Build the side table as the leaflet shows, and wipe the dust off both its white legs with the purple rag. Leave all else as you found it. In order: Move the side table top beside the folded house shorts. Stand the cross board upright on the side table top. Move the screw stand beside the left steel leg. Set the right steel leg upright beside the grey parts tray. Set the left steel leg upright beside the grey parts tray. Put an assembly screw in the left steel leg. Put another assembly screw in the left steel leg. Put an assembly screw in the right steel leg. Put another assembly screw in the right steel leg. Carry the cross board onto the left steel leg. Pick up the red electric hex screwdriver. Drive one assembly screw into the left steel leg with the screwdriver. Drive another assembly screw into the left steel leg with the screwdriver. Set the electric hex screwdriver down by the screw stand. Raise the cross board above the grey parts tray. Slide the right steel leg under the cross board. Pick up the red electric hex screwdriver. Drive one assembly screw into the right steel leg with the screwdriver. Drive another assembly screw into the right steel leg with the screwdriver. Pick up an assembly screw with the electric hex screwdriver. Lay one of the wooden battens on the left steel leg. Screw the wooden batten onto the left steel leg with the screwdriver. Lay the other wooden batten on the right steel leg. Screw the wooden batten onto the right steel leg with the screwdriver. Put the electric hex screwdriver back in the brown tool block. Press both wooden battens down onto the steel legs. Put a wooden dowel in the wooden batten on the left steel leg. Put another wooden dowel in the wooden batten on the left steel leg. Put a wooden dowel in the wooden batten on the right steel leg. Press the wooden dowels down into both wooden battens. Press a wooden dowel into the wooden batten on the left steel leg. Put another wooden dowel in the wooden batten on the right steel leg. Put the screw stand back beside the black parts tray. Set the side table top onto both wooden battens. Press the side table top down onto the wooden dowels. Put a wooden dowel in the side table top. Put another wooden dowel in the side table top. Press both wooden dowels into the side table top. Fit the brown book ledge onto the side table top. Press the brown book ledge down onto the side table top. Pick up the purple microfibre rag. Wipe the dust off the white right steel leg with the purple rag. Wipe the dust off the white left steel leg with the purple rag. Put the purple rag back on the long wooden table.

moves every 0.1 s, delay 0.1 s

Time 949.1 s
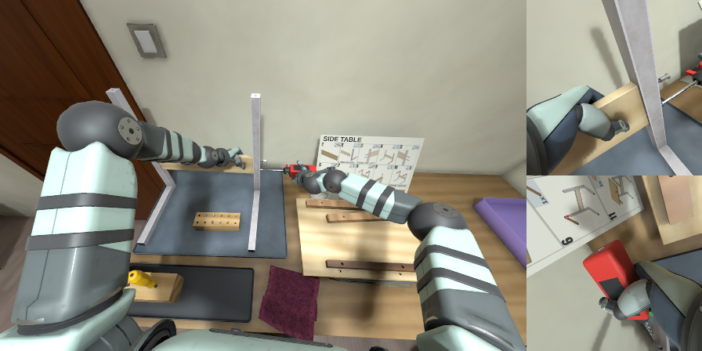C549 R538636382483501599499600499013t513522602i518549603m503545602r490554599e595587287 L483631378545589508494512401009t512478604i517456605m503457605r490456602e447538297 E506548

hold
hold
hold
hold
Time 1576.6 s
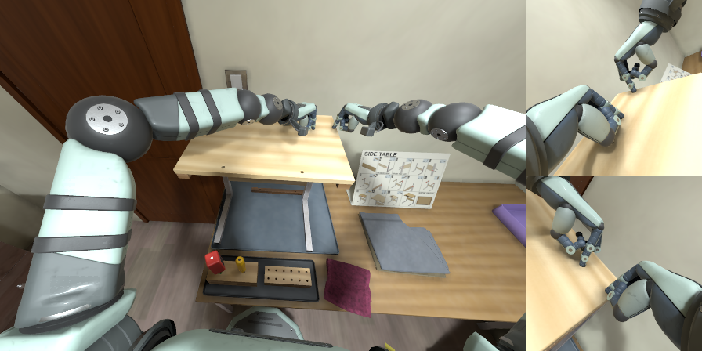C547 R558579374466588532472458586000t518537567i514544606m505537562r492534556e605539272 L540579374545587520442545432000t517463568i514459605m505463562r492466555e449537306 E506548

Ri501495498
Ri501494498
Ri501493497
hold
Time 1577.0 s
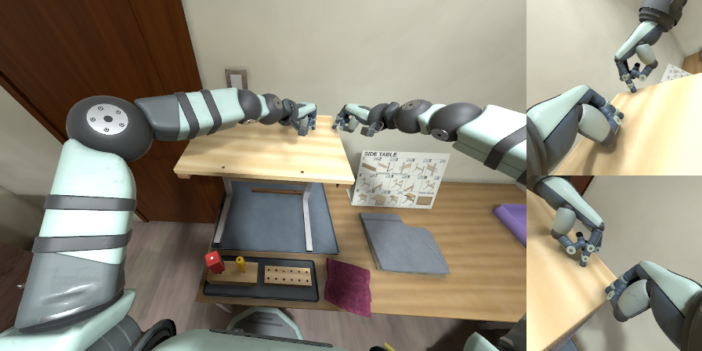C547 R558579373466588532472458586000t518537567i514544606m505537562r492534556e606539272 L540579374545587519442545432000t517463568i514459605m505463562r492466555e449537306 E506548

R498523504 L500514503
R498520503i502491497 L500512503
R498514503i502490497 L500505503
R498506501 L499498502
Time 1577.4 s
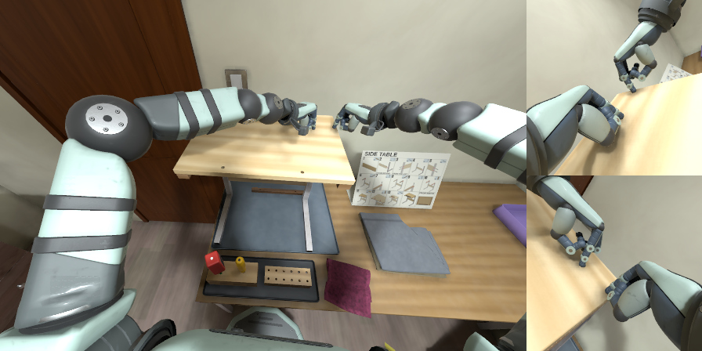C547 R558578373466589531472459587000t518537567i515542605m505537562r492534556e605538271 L540579373544588518442544431000t517463568i514460605m505463562r492466555e449536305 E506548

R497496497i501491497 L498488497i500501500
R496486489i501492497e502494493 L497478489i500501500
R495481470i501494497 L496478470
R495483454i500499500 L495485453i500499500
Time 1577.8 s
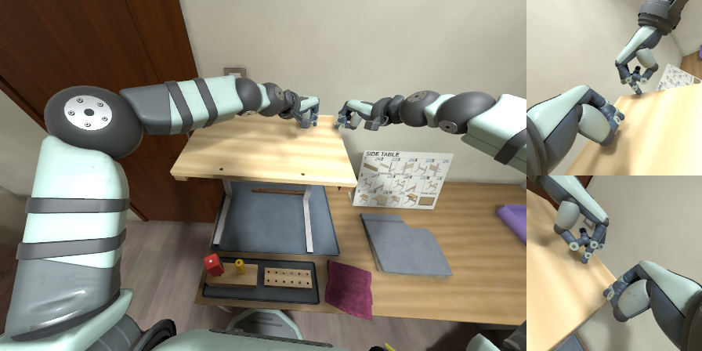C548 R557575368467590527471463588000t518537567i516535603m505537562r492534556e605537266 L540574368543588517441542431000t517463568i515462604m505463562r492466555e448532299 E506548

R495491444i499503501 L494492444i500498501
R494498443i499506502 L493499443e481486484
R494503450i499505502 L494504449e484489487
R495506458i499502501e518518477 L494507458
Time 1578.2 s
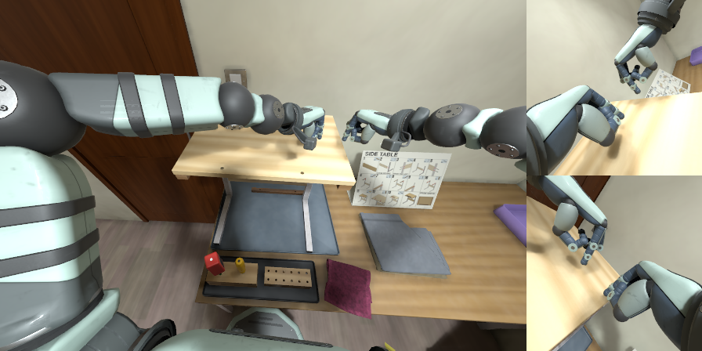C547 R555573344467590528471462588000t518537567i515539604m505537562r492534556e615538249 L537572344543588518441543431000t517463568i515459605m505463562r492466555e438523292 E506548

R496508472e514519487 L496509473
R498510485i500501500e508515496 L498511486
R498508494i500501500e504510502 L499508494
R498505498e502507504 L498505498
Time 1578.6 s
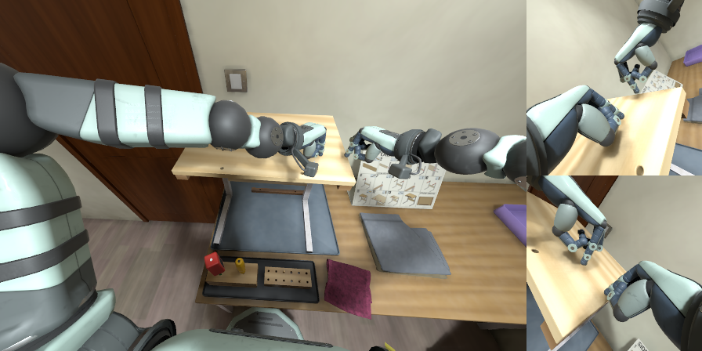C548 R555576336467590528471462588000t518537567i515539604m505537562r492534556e620545245 L536576336543588518441543431000t517463568i515459605m505463562r492466555e436521289 E506548

R499502499 L498502498
Ri500501500
L499499498
Ri500501500
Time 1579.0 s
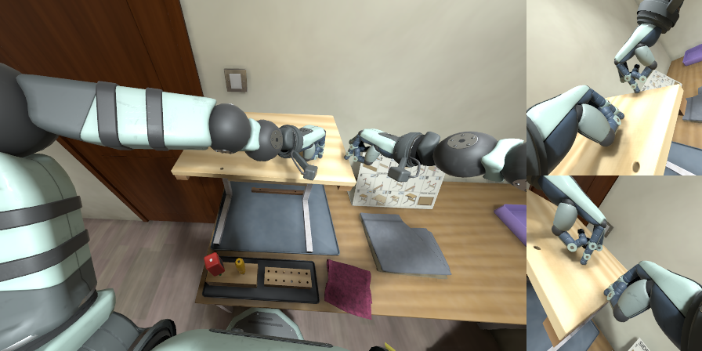C548 R555577335467590528471462588000t518537567i515538604m505537562r492534556e620546245 L536576336543588518441542431000t517463568i515459605m505463562r492466555e436521289 E506548

Ri499502501
hold
Ri500501501 L499500499
R499500499i500501501 L499500499
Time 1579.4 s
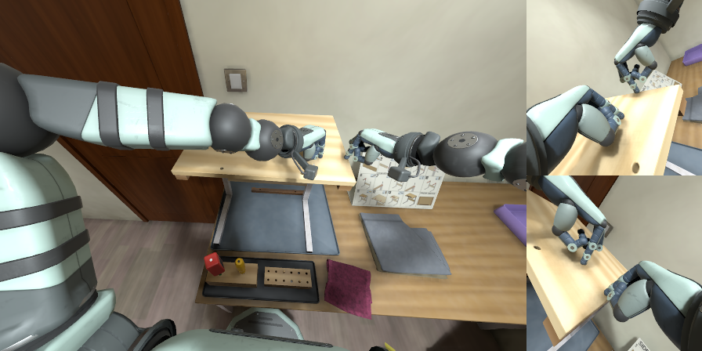C548 R555577336467590528471463588000t518537567i515539604m505537562r492534556e620546245 L536576336543588518441542431000t517463568i515459605m505463562r492466555e436521289 E506548

hold
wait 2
L499500499
R499501499 L499501499
R499503499 L499503499
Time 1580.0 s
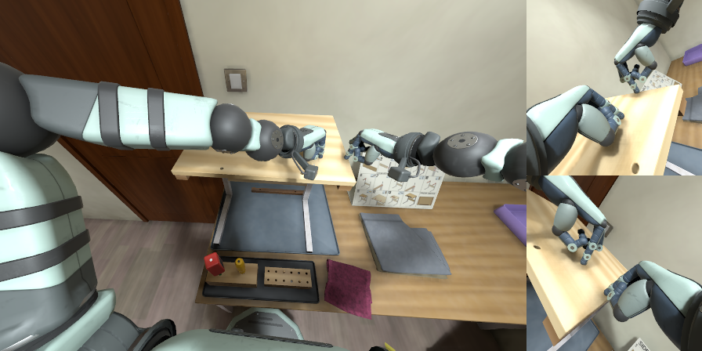C548 R555577336467590528471462588000t518537567i515539604m505537562r492534556e620546245 L537576336543588518441542431000t517463568i515459605m505463562r492466555e437522290 E506548

R498505499 L499505499
R498506499 L499506499
R499506498 L498506499
R499509499 L498506499
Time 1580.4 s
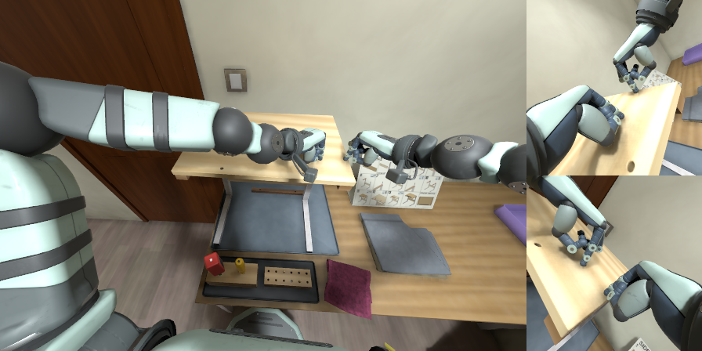C547 R555578336467590528471462588000t518537567i515539604m505537562r492534556e621547245 L537579336543588518441542431000t517463568i515459605m505463562r492466555e437522291 E506548

R499512499i499502501 L498507500
R499514500 L499510501
R499516501 L499512501i500502499
R499519502 L500514502
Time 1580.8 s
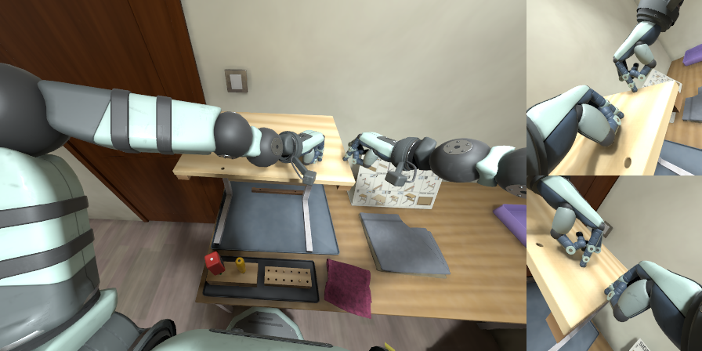C547 R555579337466589530471460587000t518537567i514541605m505537562r492534556e622548247 L537580337544588519442544432000t517463568i515458605m505463562r492466555e438523293 E506548

R499520502 L500515503i500503499
R499521503 L500516503i501506498
Li501507498
Ri500498499 L500516504i501506498
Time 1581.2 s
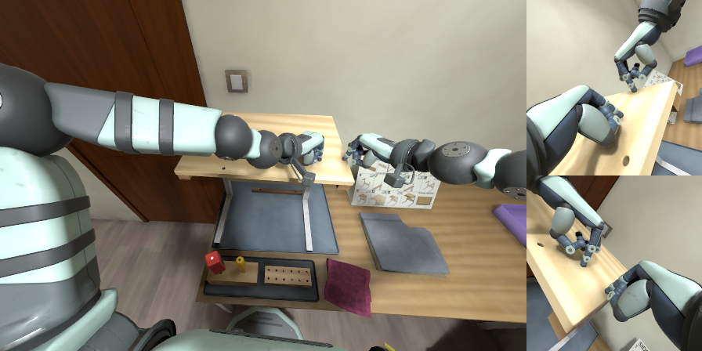C547 R556579337466589531472459587000t518537567i514543605m505537562r492534556e622549247 L537580337545587520442545432000t517463568i514456606m505463562r492466555e438524295 E506548

Ri500497499 Li501505498
Ri500498499 Li501506498
Ri500496499
Ri500497499
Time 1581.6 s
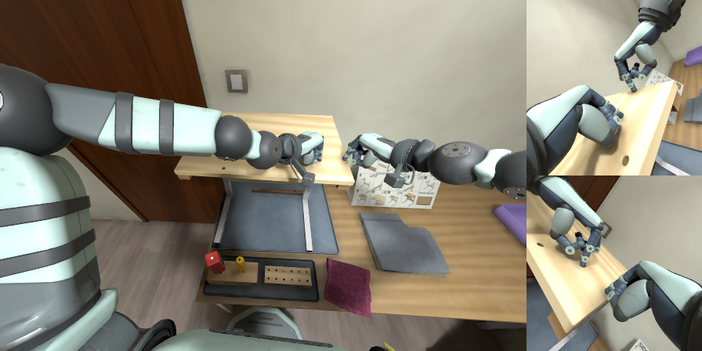C547 R556579337466589531472459587000t518537567i514543605m505537562r492534556e622549247 L537580337545587520442545432000t517463568i514457605m505463562r492466555e438524295 E506548

Ri501496499 Li501506498
Ri501496499
Ri501495498
Ri500496499 L500515503i501506498
R498519503i500495498 L500514503i501507498
R499517503 L500511503
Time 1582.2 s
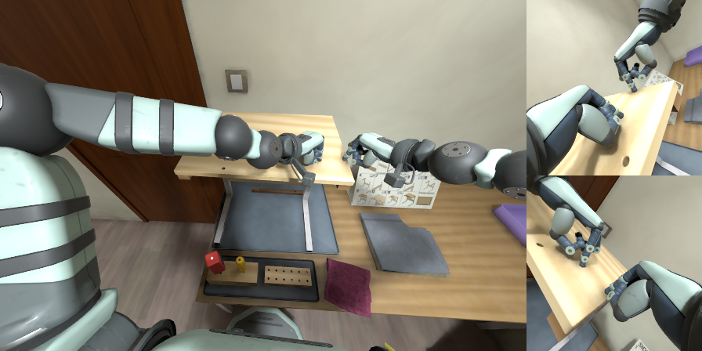C547 R556579337466589531472459587000t518537567i514542605m505537562r492534556e622549247 L537580337545587520442545432000t517463568i514458605m505463562r492466555e438524294 E506548

R499511503i501495498 L499505502
R499503502 L498497502i501508497
R499493502495501499500 L495486502i501509497
R501483501495502501500 L488477501497499500500i501507497
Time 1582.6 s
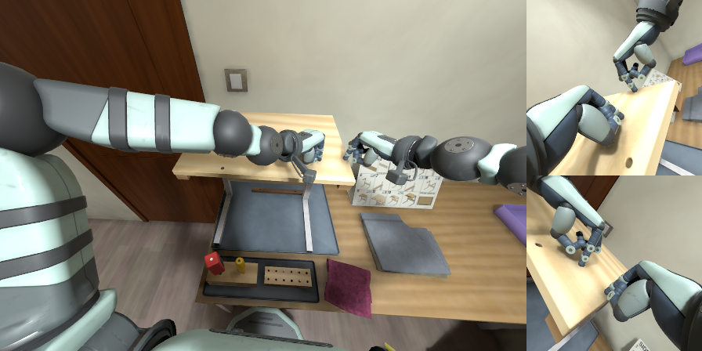C547 R555578336467590528471462588000t518537567i515540604m505537562r492534556e621547245 L536578336543588518441543431000t517463568i515463604m505463562r492466555e437522291 E506548

R503480499493505505500i500499500 L473477500495497499500i499500500
R506485497488509507500i499502501 L458483500493495498500i499496501
R508494498484512509500 L447490503492494497500
R509500502482513511500i500502501 L442496507491494497500
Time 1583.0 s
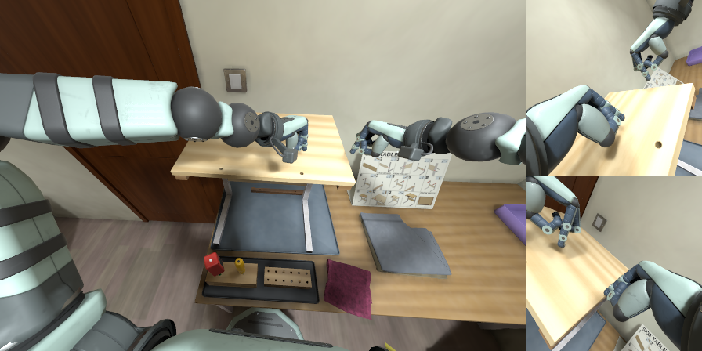C547 R558572336460590516486477596000t518537567i515539604m505537562r492534556e618541246 L520570338545589512447537423000t517463567i515462604m505463562r492466555e422522284 E506548

R511504504482514511500 L442498508490494498500i499496501e456517488
R513504503482514511500 L443498508489494498500i500497501
R513504501481514511500 L444498506489493497500i500499500
R513504500481513511500 L444497505490493497500i500499501
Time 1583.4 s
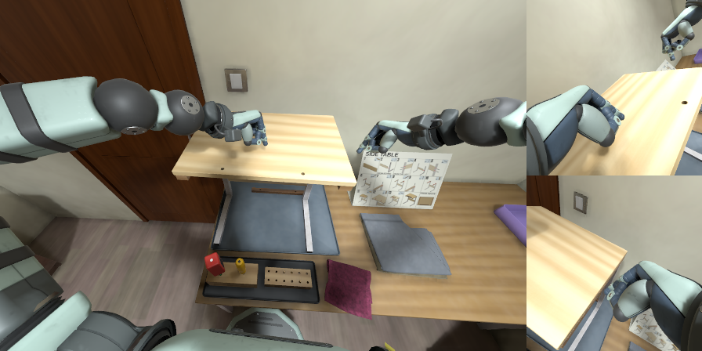C548 R563573337449586503506501600000t518537567i515540605m505537562r492534556e617539247 L498569340547588503455527415000t517463568i515462604m505463562r492466555e408527278 E506548

R512503500482513511500 L443497505490493498500
R512503501482514511500 L443498506489493497500
R512505502482514511500 L446502507486491496500
R511506502482513511500 L448506508483489496500
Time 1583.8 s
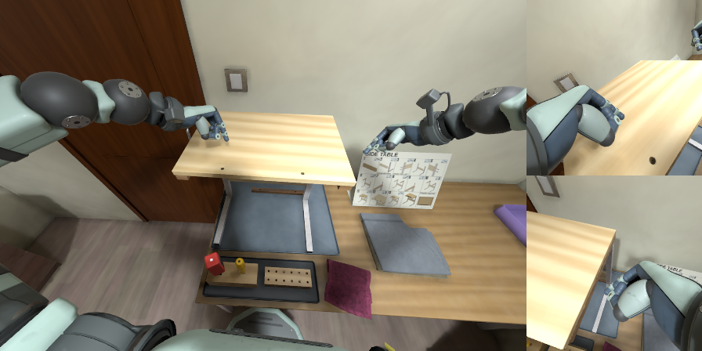C547 R569575338432573491526535590000t518537567i515540605m505537562r492534556e614537253 L471568344553585493469512406000t517463568i515461604m505463562r492466555e392537269 E506548

R508509502482513511500 L450508508481488496500i500499500
R505512502482514511500 L452510507479487495500
R502514502481514511500 L452511506479486494500i499500500
R500514502481513511500 L452510506479486494500i500502500
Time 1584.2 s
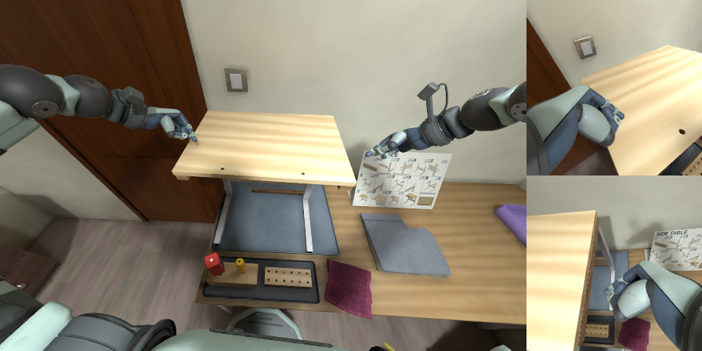C548 R571579339419557488534563570000t518537567i515540605m505537562r492534556e611537258 L450572347562575480488484402000t517463568i515460604m505463562r492466555e389541267 E506548

R500514502482513511500 L456511506478486495500
R500515502482513511500 L463512505478486495500i500499500
R501515502482514511500 L477513504479486495500i500499500
R501515502482514511500 L489513504479486495500
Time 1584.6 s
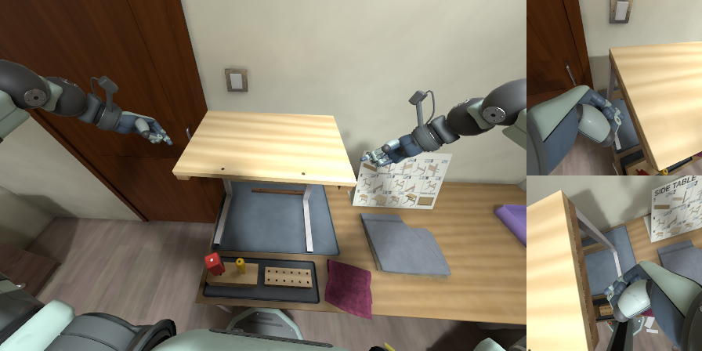C548 R571585341409540492533585541000t518537567i515540605m505537562r492534556e611540264 L434577349574561472505453412000t517463568i515462604m505463562r492466555e391540270 E506548

R501515501482513511500 L497514503478486495500
R501515501482513511500 L500514503478486494500
R500513501483513511500 L501514502479486494500
R499511501485512509500 L501514502479487494500
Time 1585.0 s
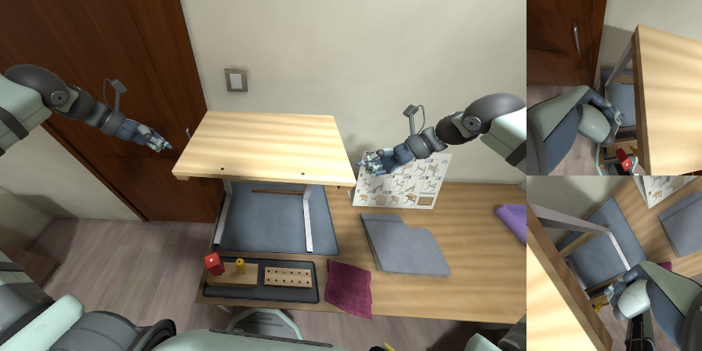C548 R570591342403523503523597510000t518537567i515540605m505537562r492534556e611546269 L434583351585544472517426435000t517463568i515462604m505463562r492466555e395540277 E506548

R500508499490508506500 L501514501479487494500
R500504499495504504500 L501514501479486494500
L501513501478486494500
L501513501479486494500
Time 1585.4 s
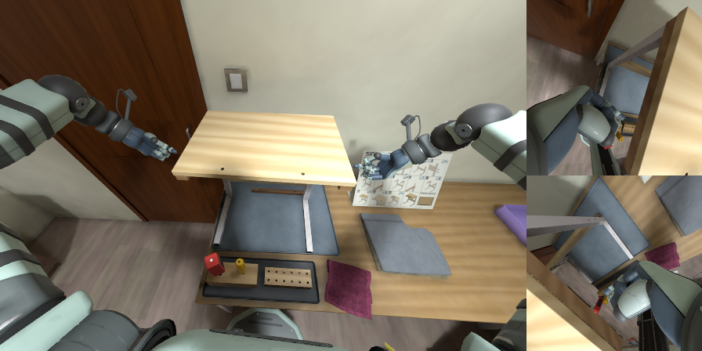C548 R570593343402517508517598499000t518537567i515540605m505537562r492534556e611549270 L434588352594527479519408467000t517463568i515462604m505463562r492466555e399542284 E506548

R500500498500500500500 L501513501480487495500
L500511501482489495500
L501507500488492497500
L501504499494495498500e505507509
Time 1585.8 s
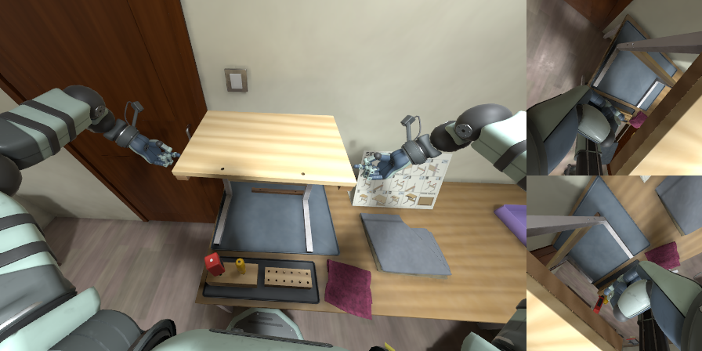C548 R570593342402517508517598498000t518537567i515540605m505537562r492534556e611549270 L435593353598517489517402493000t517463568i515462604m505463562r492466555e401545288 E506548

Le505504507
hold
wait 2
L501500498500500500500
hold
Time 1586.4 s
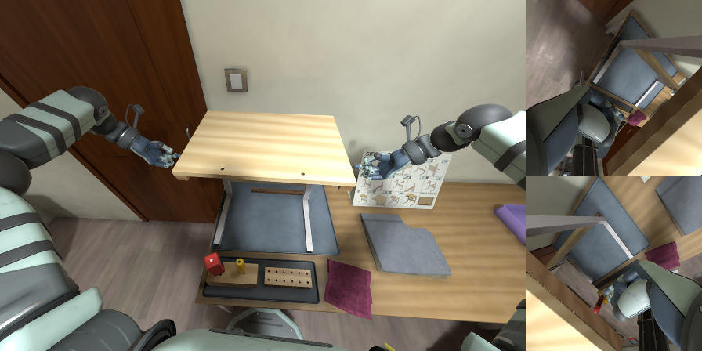C548 R570593342402517508517598499000t518537567i515540605m505537562r492534556e611549270 L435593354598516491516401496000t517463568i515462604m505463562r492466555e402547290 E506548

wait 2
L500499499
hold
R501499498
hold
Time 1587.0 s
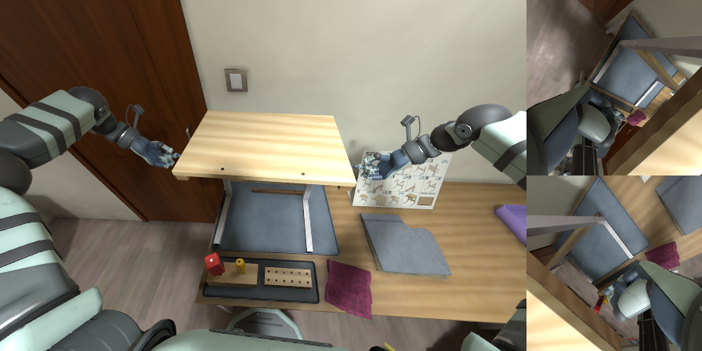C548 R570593342402517508517598499000t518537567i515540605m505537562r492534556e611549270 L435593354598516491515401497000t517463568i515462604m505463562r492466555e402547290 E506548

hold
hold
Rt500500502i499503501m500500501
Rt499498515i499515503m500501510
Rt497484532i501527504m499509527
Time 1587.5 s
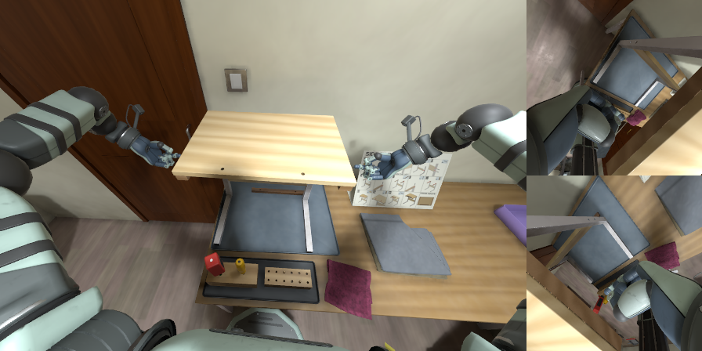C548 R570593342402517508517598499000t518537572i514544606m505536565r492534556e611549269 L435593354598516491516401497000t517463568i515462604m505463562r492466555e402547290 E506548

Rt496464534i504537501m499533539
Rt496456520i504532498m500550531
Rt498470505i504519497m501543514
Rt499485498i503512497m501520502
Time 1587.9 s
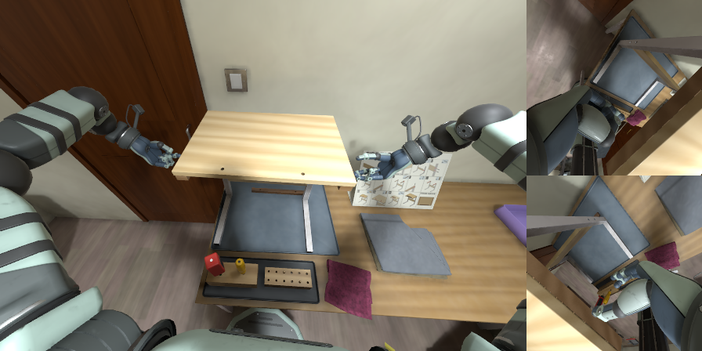C548 R570593342402517508517598499071t513496605i518580607m504581606r492534556e611549269 L435593354598516491516401497000t517463568i515462604m505463562r492466555e402547290 E506548

Rt500493498i502510497m501508499
hold
hold
Ri500502499
R499499498t500508501i500497500m500496500
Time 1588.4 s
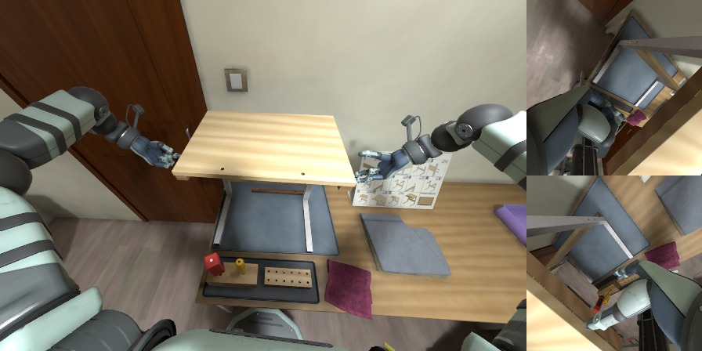C548 R570593342402517508517598499081t513490603i520587605m505589605r492534556e611549269 L435593354598516491516401497000t517463568i515462604m505463562r492466555e402547290 E506548

R498498496t500510501i500494500m500492500
R496494492500500501500t500509501i500492500m500490500
R492488487500500502500t499506500m500494500
R489484483501500503500i501499499m500495500
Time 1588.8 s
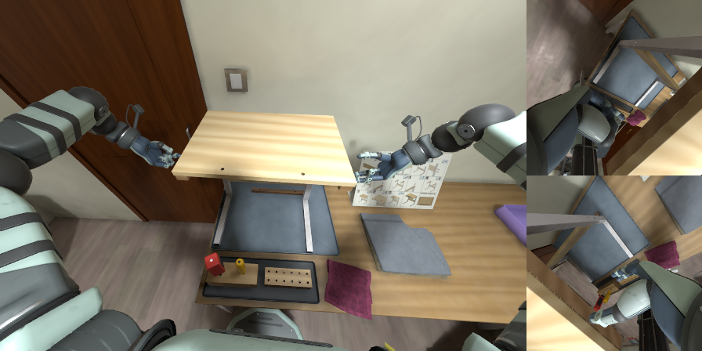C548 R569591340402517508516599498067t513499604i519578606m505580605r492534556e613549267 L435593354598516491516401497000t517463568i515462604m505463562r492466555e402547290 E506548

R487483481501500504500t500504501m500498501
R486485483500500504500t500501500i500499499m500498500
R485490488i500499500e505508497
R484495494500500501500t500499500e502507502 L500500499
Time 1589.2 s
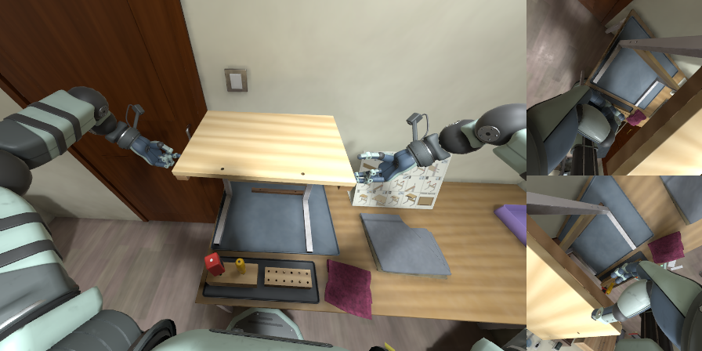C548 R563584334401512509511599499062t513503604i520577605m505577605r492534556e617551262 L435593354598516491515401497000t517463568i515462604m505463562r492466555e402547291 E506548

R484499498e500504503
R484500500
R485501500
R488501499
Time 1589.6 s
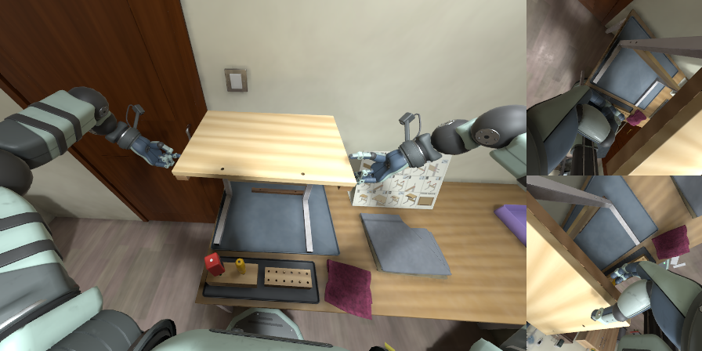C548 R557584333401511509511599499062t513502605i520577605m505577605r492534556e618552262 L435594354598516491516401497000t517463568i515462604m505463562r492466555e402547290 E506548

R493500499
R497500499
R499500499
hold
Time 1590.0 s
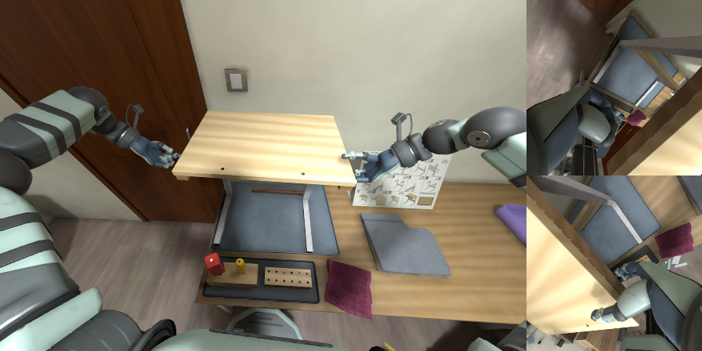C548 R553585333401511509511599499062t513502605i520577605m505577605r492534556e617553263 L435593354598516491515401497000t517463568i515462604m505463562r492466555e402547290 E506548

hold
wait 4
R500501498t500503500i500496500m500497500
Rt500505500i500494500m500495500
R500501499m500495500
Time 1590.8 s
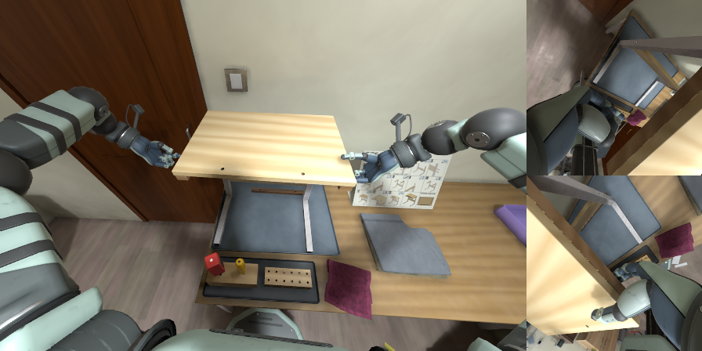C548 R553585333401511509511599499059t513503605i520575605m505575605r492534556e617553263 L435593354598516491515401497000t517463568i515462604m505463562r492466555e402547290 E506548

R500500499t500505500i500495500m500495500
Rt500504500i500495500m500495500
Rt500504500i500495500m500495500
Rt500504500i500495500m500495500
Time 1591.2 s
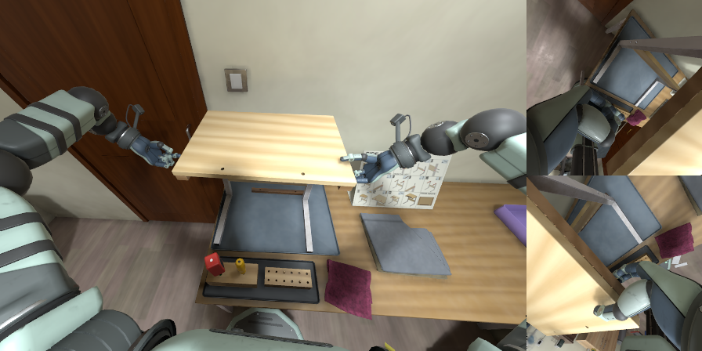C548 R553585333401511509511599499047t513509605i520568605m505569605r492534556e617553263 L435593354598516491515401497000t517463568i515462604m505463562r492466555e402547290 E506548

Rt500504500i500495500m500495500
Rt500504500i500495500m500495500
Rt500504500i500495500m500495500
Rt500504500i500501500m501500500
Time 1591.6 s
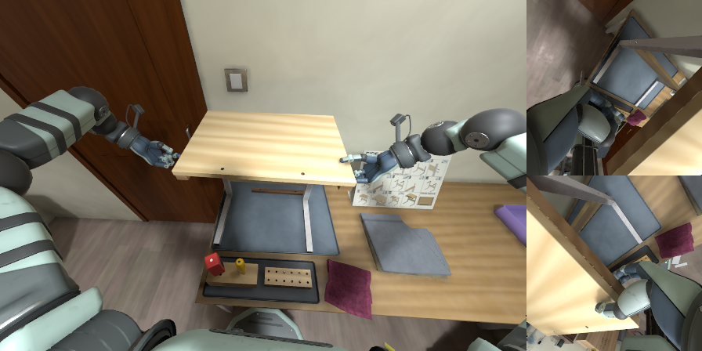C548 R553585333401511509511599499036t513513605i520562605m505563605r492534556e617553263 L435593354598516491516401497000t517463568i515462604m505463562r492466555e402547290 E506548

Rt500504500i500498500m500498500
Rt502521495i499489498m500490497r500500498
Rt504537486i498479494m499481493
Rt506548474i497473490m499475488r500500497
Rt506547475
Rt506548473i496471489m498473487r500500498
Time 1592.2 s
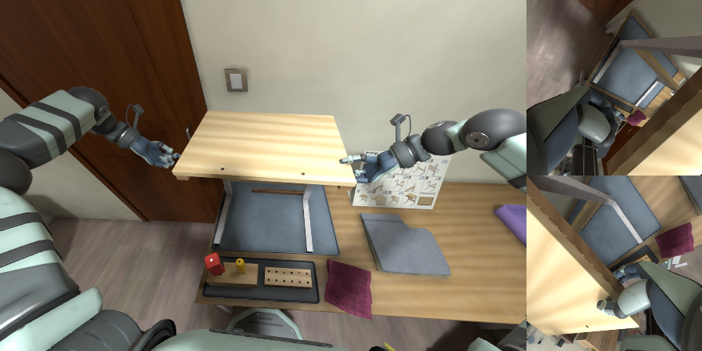C548 R553585333401511509511599499031t513517604i521561605m507561605r492534553e617553263 L435593354598516491515401497000t517463568i515462604m505463562r492466555e402547290 E506548

Rt506547473r500500498
Rr500500498
Rt506548472r500500498
Rm500475488r500500498
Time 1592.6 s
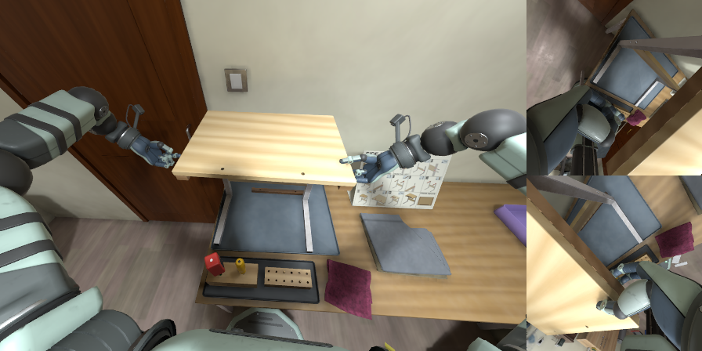C548 R553585333401511509511599498031t513516604i526560605m504560605r492534551e617553263 L435593354598516491515401497000t517463568i515462604m505463562r492466555e402547290 E506548

Rt507549472r500500498
Rr500500498
Rm504475488r499501498
Ri490472489
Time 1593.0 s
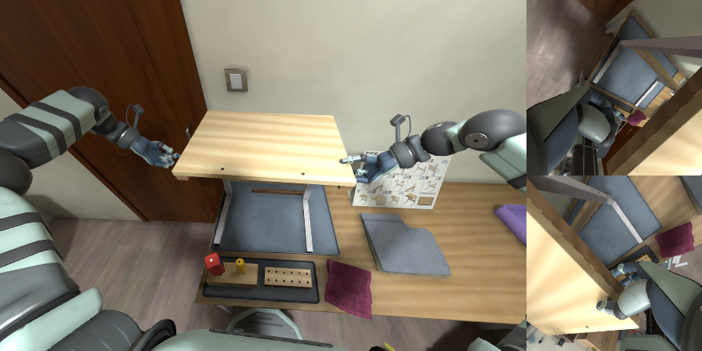C548 R553585333401511509511599499031t513516604i527560605m500560605r492534548e617553263 L435593354598516491516401497000t517463568i515462604m505463562r492466555e402547290 E506548

Ri490471488
Rm497475488r500501499
hold
Ri497471488
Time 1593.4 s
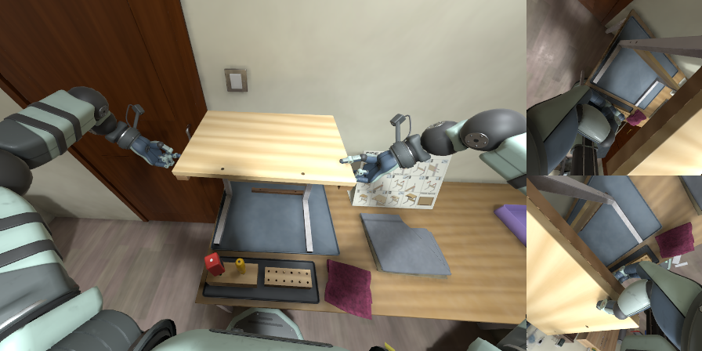C548 R553585333401511509511599499031t512517604i519561605m505561605r491536547e617553263 L435593354598516491516401497000t517463568i515462604m505463562r492466555e402547290 E506548

hold
Ri499472489
hold
hold
